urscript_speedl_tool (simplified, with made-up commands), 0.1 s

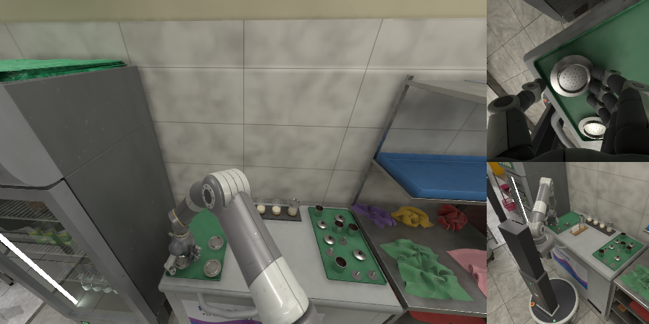R -289 865 469, -11 98 -16, 56 19 81, 80, tips 0 -53 176, 30 50 178, 0 50 178, -30 51 178. Base. Camera 902, 0 53 85, 100 0 0

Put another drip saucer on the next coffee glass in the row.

speedl(in_tool([0.000, 0.000, 0.000, 0.00, 0.00, 0.00]), a=5)
rq_move(119)
set_thumb([0.000, 0.000, 0.000])
set_index([0.000, 0.000, 0.000])
set_middle([0.000, 0.000, 0.000])
set_ring([0.000, 0.000, 0.000])
set_base([0.000, 0.000, 0.00])
